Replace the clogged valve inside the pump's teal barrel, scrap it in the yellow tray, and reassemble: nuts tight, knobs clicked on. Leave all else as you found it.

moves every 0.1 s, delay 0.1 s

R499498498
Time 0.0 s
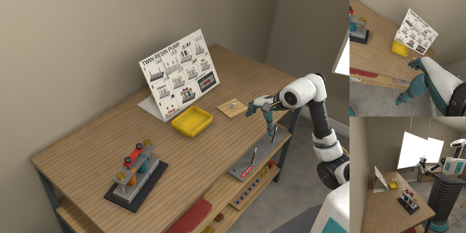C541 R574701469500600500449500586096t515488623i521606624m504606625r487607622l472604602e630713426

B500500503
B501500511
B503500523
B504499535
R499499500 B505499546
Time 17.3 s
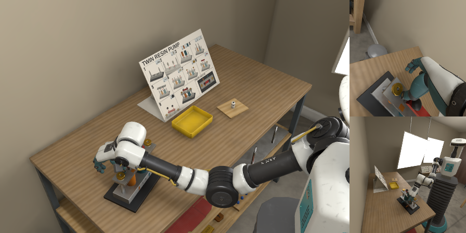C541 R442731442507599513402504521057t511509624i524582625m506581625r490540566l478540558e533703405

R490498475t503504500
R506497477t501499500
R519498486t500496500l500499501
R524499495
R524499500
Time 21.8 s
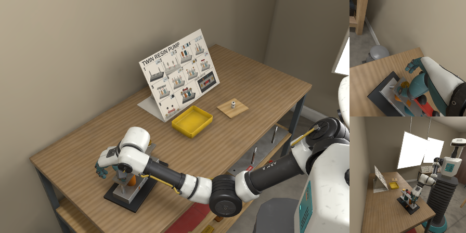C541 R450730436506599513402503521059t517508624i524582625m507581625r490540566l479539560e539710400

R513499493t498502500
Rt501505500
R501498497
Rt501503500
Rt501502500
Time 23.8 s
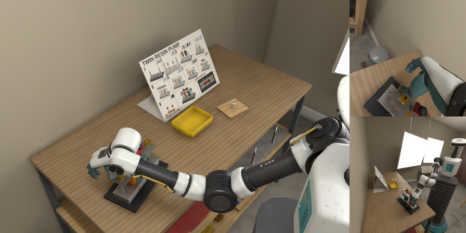C541 R443730433506599512402503521046t519521623i524582625m507581625r490540566l479539560e536707399

R515500515t493488501
R504499520t490489501
R493499519t486495500
R482498513t489503500
R477498508t494508500
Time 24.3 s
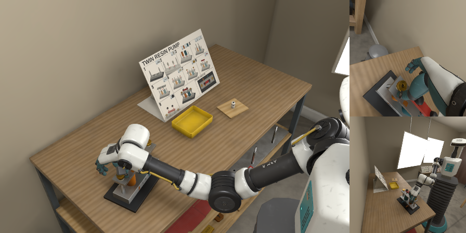C541 R446730440507599513402504521065t512501624i524582625m507581625r490540566l479539560e535706404

R478497497t500509500
R485497481t503508500
R498497475t505504500
R514498482t505501500
R523498493t504500500
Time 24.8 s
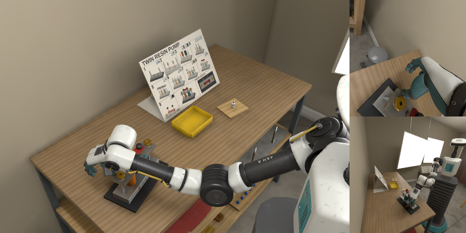C541 R439730435507599513402504521053t512513624i524582625m507581625r490540566l479539560e533703400

R525499498
R521500505t499488501
R515501515t495485501
R505499520t492487500
R493499519t488494500
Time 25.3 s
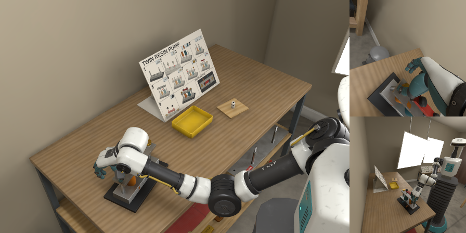C541 R448730436506599512402504521059t523507624i524582625m507581625r490540566l479539560e538708401

R482498514t489502500
R476497509t493507500
R478497497t499510500
R485498480t503509500
R498497475t505505500
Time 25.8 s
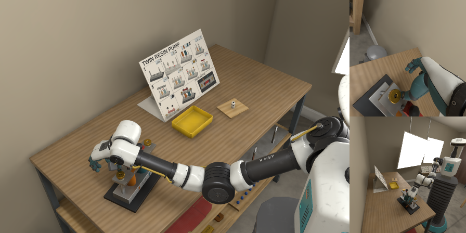C541 R439730440507599512402504521058t509509624i524582625m507581625r490540566l479539560e532701403

R513497482t506502501
R523498494
R525499498
R522501505t499488501
R517501516t494485501
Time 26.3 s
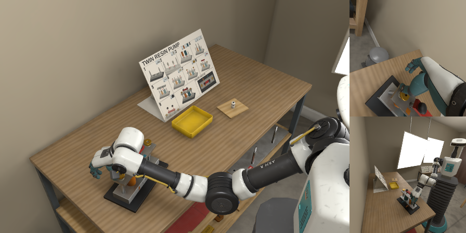C541 R444729433506599512402503521044t521523624i524582625m507581625r490540566l479539560e536707399

R507501522t491486500
R492500521t488493499
R480499514t492500499
R476498506t496503500
R479497493t500506500
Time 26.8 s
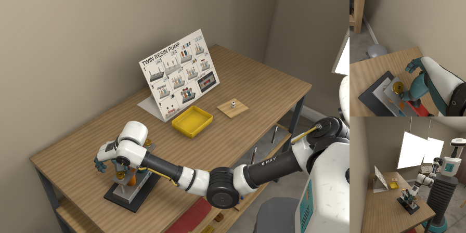C541 R443730442507599512402504521063t510504624i524582625m507581625r490540566l479539560e533703405

R486497478t502506500
R499497474t504505500
R513498480t505503501
R522499491
R526500497t503496501
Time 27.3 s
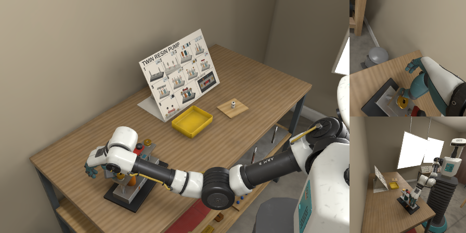C541 R440730434506599513402503521051t513516624i524582625m507581625r490540566l479539560e533703400

R525500505499500500500t500491500
R520498515496500502500t496490500
R516498515493500503500t494492500
R516498504491500504500t495497500
R514498494492500504500t498501500
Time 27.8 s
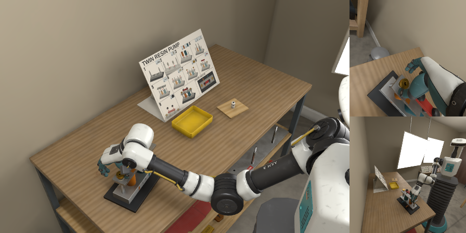C541 R451730437503600505402502521058t515509624i524582625m507581625r490540566l479539560e542712403

Rt500503500
hold
R500498498
hold
Rt500505500i500495500m500495500
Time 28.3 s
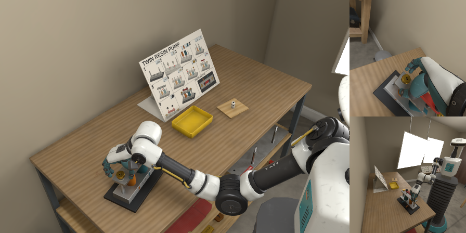C541 R453730435500600500402500521056t515511624i524582625m507581625r490540566l479539560e543714403

hold
Rt500505500i500495500m500495500
Rt500504500i500495500m500496500
Rt500504500i500495500m500496500
Rt500504500i500495500m500496500
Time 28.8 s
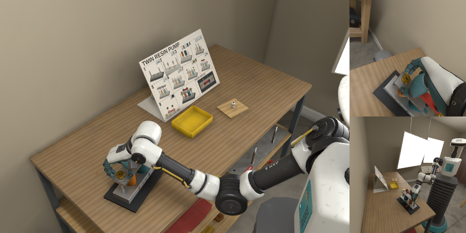C541 R453730435500600500402500521042t515517624i524574625m506575625r490540566l479539560e543714403

Rt500504500i500495500m500496500
Rt500504500i500495500m500496500
Rt500505500i500495500m500496500
Rt500505500i500495500m500496500
Rt500505500i500495500m500496500
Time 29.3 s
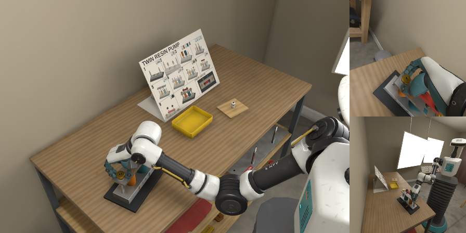C541 R453730435500600500402500521029t515524625i524567625m506568625r490540566l479539560e543714403

Rt500505500i500497500m500496500
Rt500500499i500500499m500498501
Rt500505499i499497499m500499500r500500499
Rt501510498i499495499m500497499r500500497l500501498
Rt501509498m500497498l501500497
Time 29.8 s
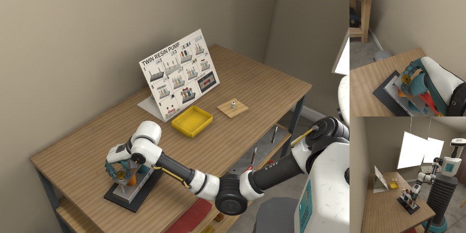C541 R453730435500600500402500521024t515526624i524565625m506566626r490540565l478539559e543714403

R501498499500499500500t501509498i499494499m500496498r500500497l501501497
R501498499500495500500r500500497l501501497
R501497499500488500500r500500497
R501497499500477500500r500500497l500500498
R501497499500467500500r500500497l500500498
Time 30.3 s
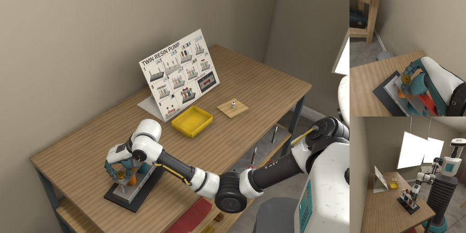C541 R453729435500600500400500504024t515527624i524565626m507566625r490540560l479540555e543713407

R501497499500463500500t501509498l500500498
R501497499500466500500t501511497i499493498m499495498r500501498l500501498
R501495499500478501500t501512497l500501498
R501494499i499492498r500501498
Rm500495498r499501499l500501499
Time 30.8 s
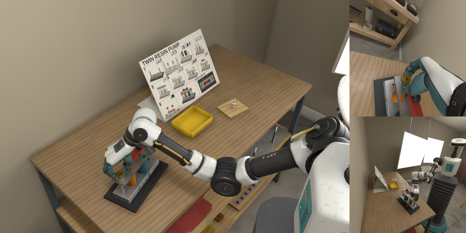C541 R453729435500600500408500460023t515527624i524565626m506566625r490541558l478541552e541709417

hold
Rr500502499
hold
hold
R500491498
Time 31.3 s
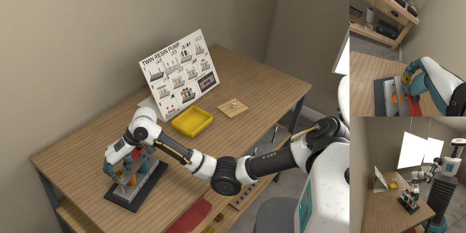C541 R453728435500600500408500460023t515527624i524565626m506565625r490543556l478542551e541709417

R500484494
R499482479
R497489462
R495498448
R495510444
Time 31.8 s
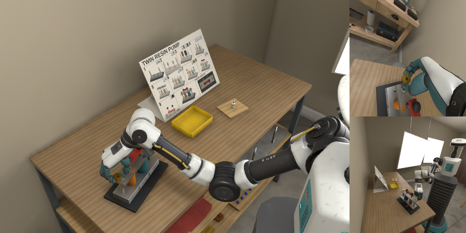C541 R452723422499600500408500460023t515527624i524565626m506565625r490543556l478542551e539709407

R496529454
R498546470
R500558486t500511498
R500559495
R501552499500500500500
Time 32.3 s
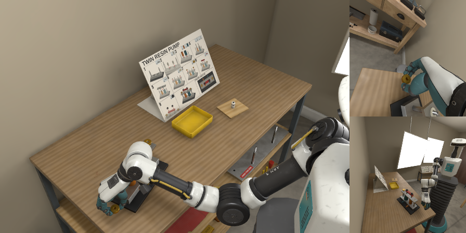C541 R451747409500600500408500460023t514527625i524564626m506565625r490543556l478542551e544715395

R501542499
R501529498
R500518499
R501508499
R501502500
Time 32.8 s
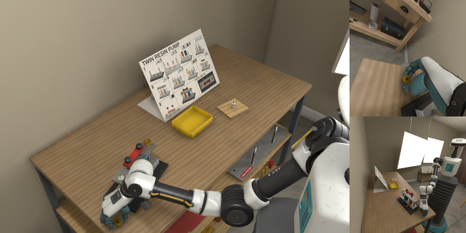C541 R451762408500600500409500460023t514527625i524564626m506565625r490543556l478542551e547717396

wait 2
Rt501506499i500497499m500498499
Rt499500500i500499500m500499500
Rt500498500i500502500m500502500
R501499499t500496500i500504500m500504500
Rt500495500i500508500m500506500r500499502l500499501
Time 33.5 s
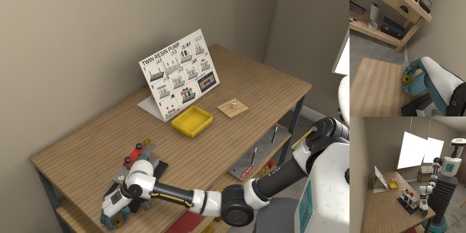C541 R451762409500600500408500460027t514525625i524566626m506568625r490543556l478542551e547717396

Ri500507499r500497503l501498505
Rt501496499i499506499m500502500r500498506l500499503
Ri500502499r500499503l501498503
R501493499i500499500r500500502l501498503
R501484499t501500500r500500502
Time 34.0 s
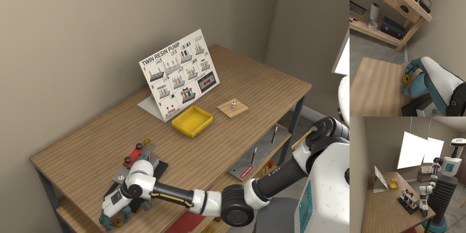C541 R451761409500600500409500460038t515520624i524573625m506572625r490540561l479539556e547717396

R504471503500502500500t501506499m500497499r500500505l500500503
R511461511500506500500t502523495i499491498m500490497r500500502l500501501
R518454519500510500500t500506500i500497500m500497500r500500502l500501501
R523450526500514500500t501516496i499491498m500493498r499500499l500501499
R524449530500516500500t499488503i501504501m500506502r500500501l500500501
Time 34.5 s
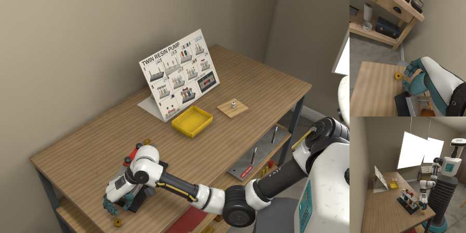C541 R457742416500600500404500472017t516534622i523566624m506565624r490540565l479539558e549718397

R524451533500517499500
R523453537500518499500
R522456540500519499500
R521461545500521500500
R519466549500522500500
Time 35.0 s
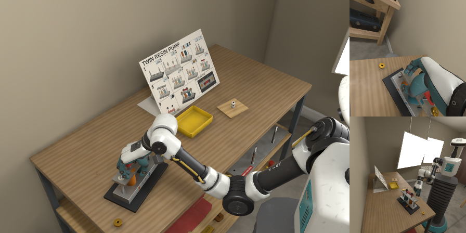C541 R468720436500600500400500505033t515523624i524571625m506571625r491540566l479539559e550718409

R517474554500524499500
R514483557500525499500
R510494558501525500500
R506504557501523500500
R503509547501519500500
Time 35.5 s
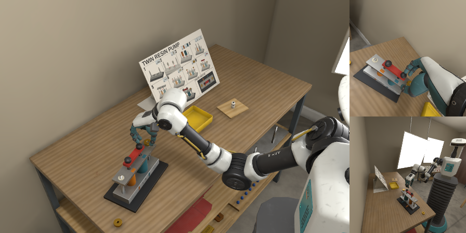C541 R474714465500600500411500546033t515522624i524571625m506571625r491540566l479539559e553714429

R501509533500514500500
R501506518501508500500
R501502507501504500500
hold
hold
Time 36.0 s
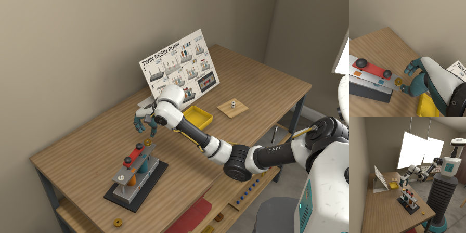C541 R474717476500600500419500558033t515522624i524571625m506571625r491540566l479539559e554713434

R500498498
hold
hold
R500498498
hold
R500498498
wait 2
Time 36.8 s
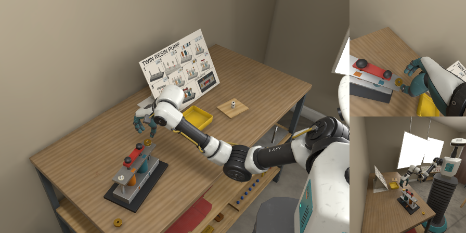C541 R474717475500600500418500558033t515522624i524571625m506571625r491540566l479539559e554713433

hold
R501506499
R501514499
R502522499
R502525499
R501522498
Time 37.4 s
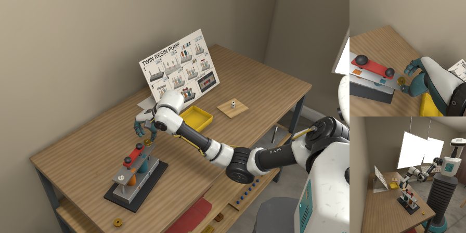C541 R474726475500600500418500558033t515522624i524571625m506571625r491540566l479539559e557715432

R501516498
R501506498500500501500
R501502499
hold
hold
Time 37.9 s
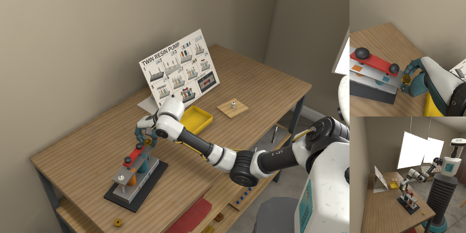C541 R474731475500600500418500558033t515522624i524571625m506571625r491540566l479539559e559717431

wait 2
Rt500506500i500496500m500495500
hold
Rt500506500i500496500m500495500
Rt499500500i500496500m500497500
Rt502522493i498491498m500491496r500500499l500500499
Rt505541481i497482494m499481491r500500497l500500497
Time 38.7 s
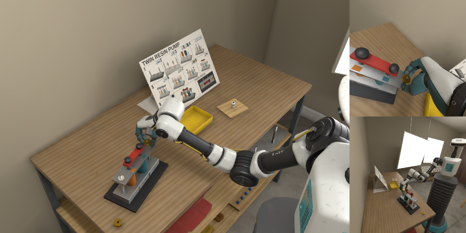C541 R474731475500600500418500558023t515527625i524565625m506565625r491540565l479539559e559717431

R501498499500499500500t506548473i497478491m499478488l501500497
R500497499501496500500t505544477i497480492m499480490r500500497
R500497499501490500500t505541480m500480491r499500497l501501498
R500497500500474500500t504536484i497483494m500483493l500500498
R500497500500458500500t502530488i498486495m500486494r500500497l500500498
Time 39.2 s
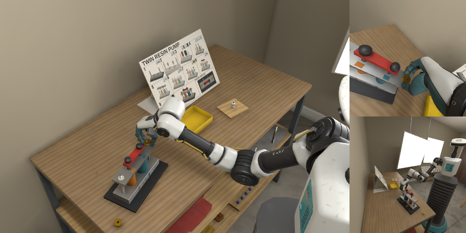C541 R474731475501600500410500543021t516529624i524565625m507565625r490540561l479540555e561716435

R500497499500449500500t501523492i498490497m499490496l500500498
R500497499500451501500t500517495i498493498m500493498r500501497l500501498
R500497499500468501500t500513497i499495499m501495499l500501498
R500497499500487501500t500512497
Rt500516495i499494498m500494497r500501499l500501499
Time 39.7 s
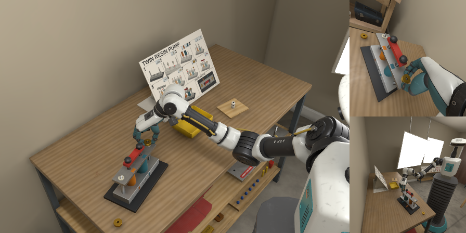C541 R474731475500600501402500481023t516527625i524566625m506565625r490541557l478541552e563709447

Rt500518495i499493498m500493497l500501499
Rt500519494i499492498m500492497r500501499
Rt500510498i499496499m500496499
R500497499500502500500t500499500i499500500m500500501r500499500l500499501
R499497499498511500500t500498500i500502500m500502500
R497498501496525500500t500496500i500504500m500504500
R496499502495536501500t500491499i500511500m500511499r500499502l501500502
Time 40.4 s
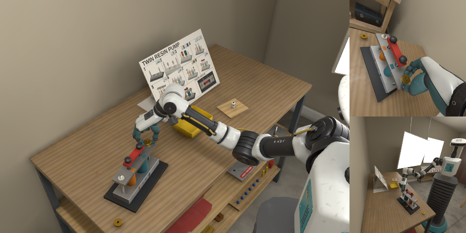C541 R473730476500600499400500491027t516524625i523567625m506566625r490541557l478541552e563710446

R496499501494541501500t500485499i500514500m500515500r500500504
R495499500495534501500t500486499r500499503l501499505
R493499500498518501500t500493500r500500506l500499503
R494499504t499500500l500500503
R498498511t500503500l500500502
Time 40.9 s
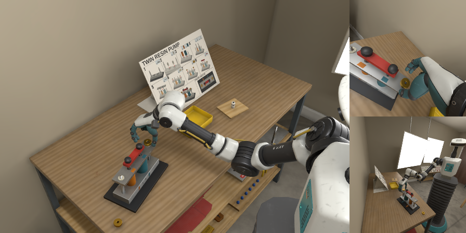C541 R470730476496600492409499540058t515508624i523581625m506582625r490540563l478540556e560714439

R497498515r500500502
R491498514t499506500l500500502
R483498511t500508500l500500501
R478497509t501510501
R478497499t504511501l501499501
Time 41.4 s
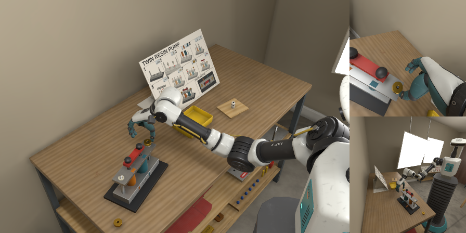C541 R466731484496600492408500540058t512509624i523581625m506582625r490540566l478540559e554708441

R482498483
R494498475t501499500
R509497479t500496500
R520498487
R524499492
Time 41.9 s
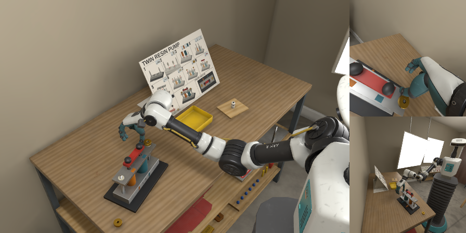C541 R462730476495600493408499540050t517517625i523581625m506582625r490540566l479539560e553711436

R522500501t497492500
R518499513500500499500t493490500
R507498519t491492499
R496499519t489498499
R485498515t491505499
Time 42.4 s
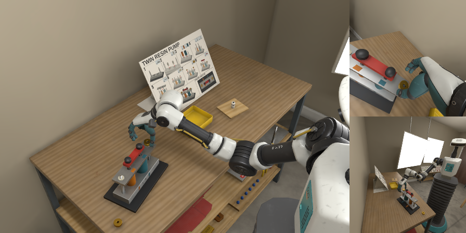C541 R469730480496600492409500541064t517503624i523581625m506582625r491540566l479539560e558711440

R478497512t496508500
R478497501t501508500
R482497484t503505501
R494497477t505502501
R509497481
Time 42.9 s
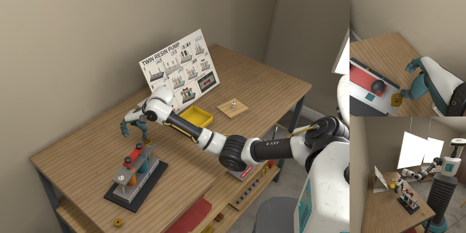C541 R459730480496600492408500540055t511512624i523581625m506582625r490540566l479539560e550708436

R521498489
R524500493t501496500
R522500500t498490500
R518500511t493487500
R508499519t490489500
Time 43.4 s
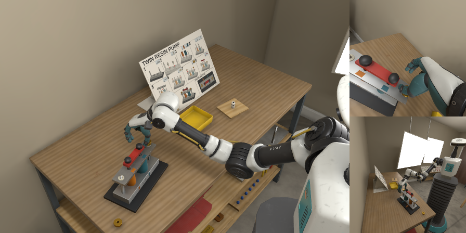C541 R468730476496600492409499541052t523515624i523581625m506582625r490540566l479539560e559713438

R496499520t488495499
R485498516t490503500
R479497512t495507500
R478497501t500508500
R482497484t503506500
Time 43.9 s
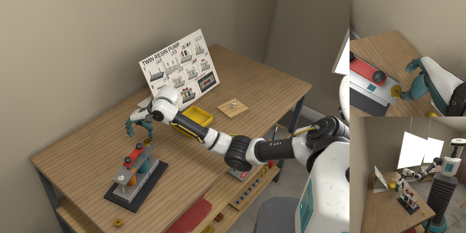C541 R463730484496600492409500540060t510507624i523581625m506582625r490540566l479539560e552707440

R494497476t504503500
R510497481t505501501
R521499489
R524500493t502496501
R522500500t498490500
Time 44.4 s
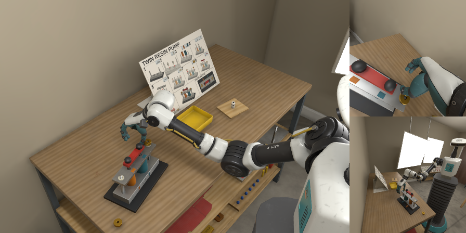C541 R464729476495600492409499540045t519521624i523581625m506582625r490540566l479539560e555712436

R518500512t494487500
R508499519t491489500
R496498519t488495500
R485498515t489503500
R479498512t494508500
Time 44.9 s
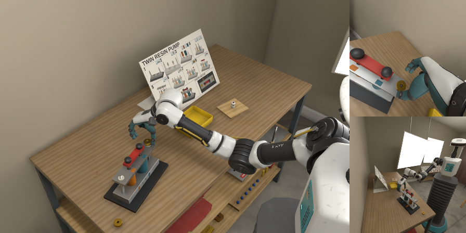C541 R468730482496600492409500541066t513501624i523581625m506582625r491540566l479539560e556710440

R478497502t499510500
R482497485t502508500
R494497477t504504500
R510497480t505501500
R521498489
